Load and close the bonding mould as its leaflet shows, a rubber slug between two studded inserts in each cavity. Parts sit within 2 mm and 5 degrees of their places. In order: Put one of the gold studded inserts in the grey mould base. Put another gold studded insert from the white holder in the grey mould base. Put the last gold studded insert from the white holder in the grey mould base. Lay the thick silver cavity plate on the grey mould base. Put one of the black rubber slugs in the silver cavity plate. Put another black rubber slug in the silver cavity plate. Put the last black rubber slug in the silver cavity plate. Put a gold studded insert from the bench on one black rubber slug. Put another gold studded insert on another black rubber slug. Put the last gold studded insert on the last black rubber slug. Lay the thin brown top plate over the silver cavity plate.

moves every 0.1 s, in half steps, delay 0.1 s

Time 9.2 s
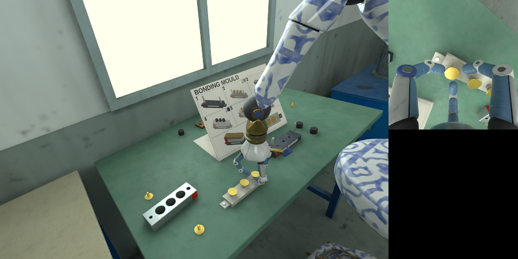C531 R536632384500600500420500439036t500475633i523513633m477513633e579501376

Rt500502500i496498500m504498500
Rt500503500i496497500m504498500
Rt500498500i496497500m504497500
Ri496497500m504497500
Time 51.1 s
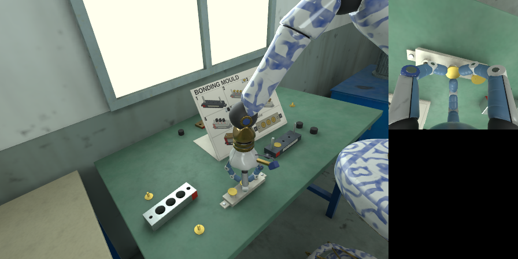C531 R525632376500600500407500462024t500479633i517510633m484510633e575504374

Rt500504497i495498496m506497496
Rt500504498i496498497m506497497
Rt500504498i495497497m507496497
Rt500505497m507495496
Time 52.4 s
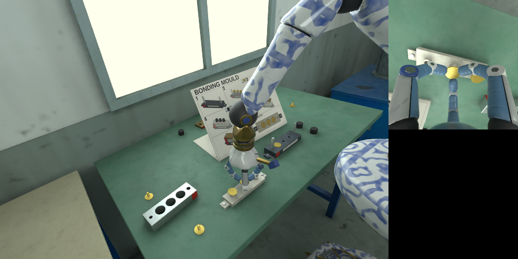C531 R525631376500600500407500462024t500479633i517509632m483510633e575504374

R505454503
R513444513
R530446532500506500500t500507496
R555458556500516500500i491495495m510494494
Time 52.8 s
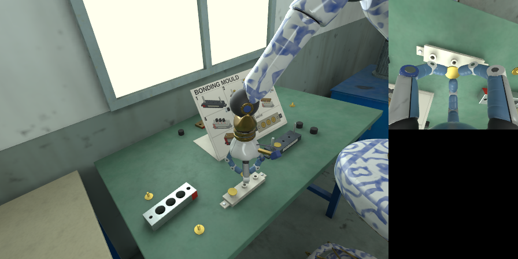C531 R526622377500600500407500462024t500479633i517509632m484509633e581498374

R574472574500524500500t500508495i490495494m512493492
R582482585499530498500t500509495
R588490589499536498500t500506497i493496496m509495495
R588496589500538497500
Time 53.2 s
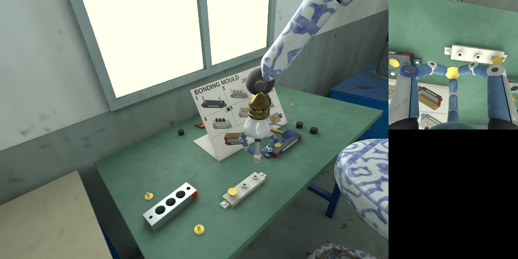C531 R541615392499600500403499478024t500479633i517509633m484510633e593491377

R587500587502540499500t500507496i492496495m509494494
R586500590500542500500m510494493
R587502592500540500500t500506496i493496495m509495494
R587506592500538497500i493496496
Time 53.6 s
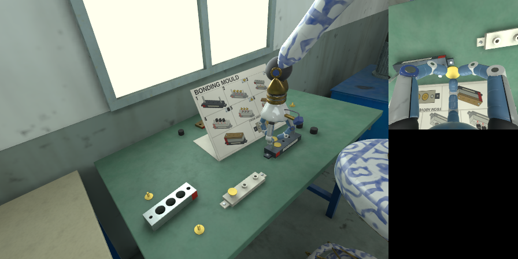C531 R559614411499600500400499507024t500479633i517509633m484510633e603489383

R581514584500534497500i492496495m509494494
R576524577502528499500i493496496
R561532561502520499500i492496495
R541542542502514499500t500507496i491495495m510494493
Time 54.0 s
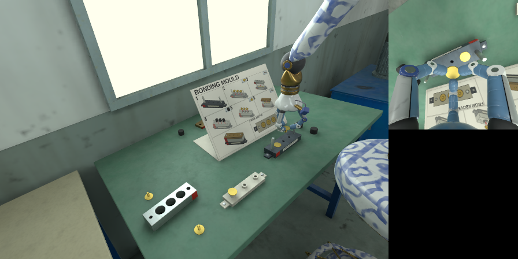C531 R577618430500600500405500532024t500479633i517509633m484510633e609491391

R521542524502508499500t500508495i490495494m511493492
R510534510t500509495i490494493m512493491
R504520502
R500510500t500506497i493496496m509494494
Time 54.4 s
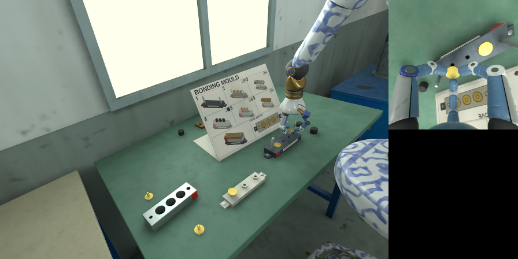C531 R584626436500600500408501539024t500479633i517509633m484510633e609496398

R500504500501500502500
Rt500506496
hold
hold
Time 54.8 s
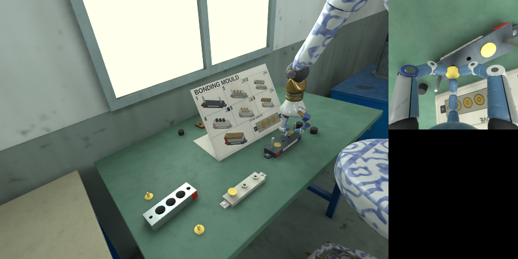C531 R584628436500600500408500539024t500479633i517509633m484509633e608496399

R498500501
R498504501
R498508501
R498510501
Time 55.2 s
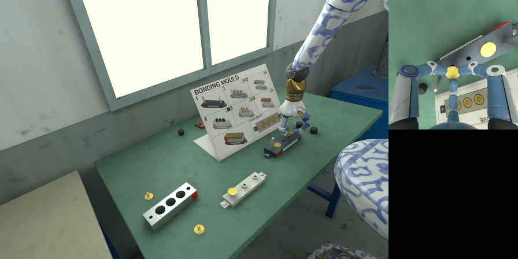C531 R584628436500600500408500539024t500479633i517509633m484510633e608497399

R500510500
R500510500
R500510500
R500510500m509494493
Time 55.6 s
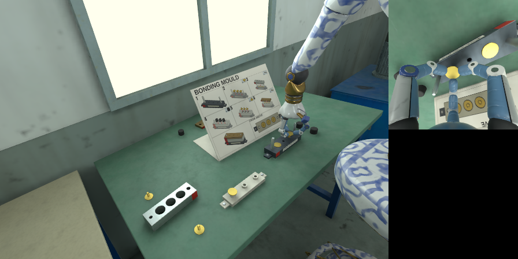C531 R583630437500600500408500539024t500479633i517509633m484510633e607498401

R502510499i493496495
R502510499
R500508500
hold
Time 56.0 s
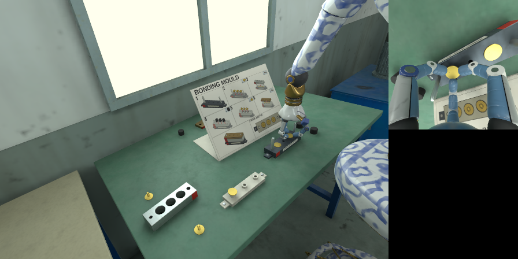C531 R584632437500600500408500539024t500479633i517509633m484509633e607499402

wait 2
R500500500t500504498i496498498m505497497
Rt500501500i499500500m501500500
Rt500499500i501500500m499500500
R500500500t500498500i502501500m498501500
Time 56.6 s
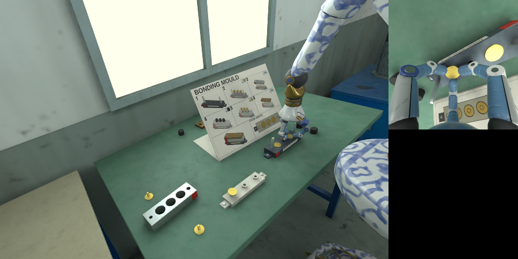C531 R583633437500600500408500539024t500479633i517509633m484509633e606500402

Rt500497500i503501500m497501500
Rt500494500i506504500m494504500
R500498500t500499500i502501500m498502500
R500484500t500496500i505503500m495504500
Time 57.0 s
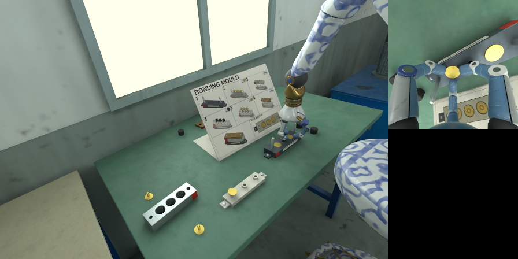C531 R583633437500600500408500539031t500475633i520511633m480511633e606500402

R498466497i504503500m496503500
R488450484
R472444471500498500500
R452450452499496498500
